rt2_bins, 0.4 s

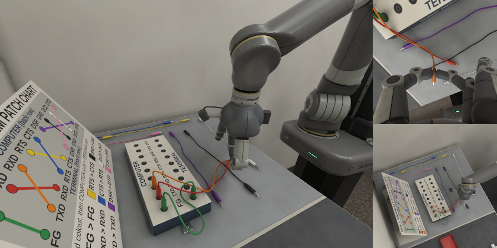R 520 126 892, -1 -5 -100, -34 -94 6, 4, tips 0 -16 158, 30 108 170, 0 12 159, -30 96 176. Base. Camera 766 480 1213, -26 -85 -46, -96 29 1

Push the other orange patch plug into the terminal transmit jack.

0 154 135 145 120 108 52 255 128 128 128 128 128 128 128 127 128 128 127 128 128 128 128
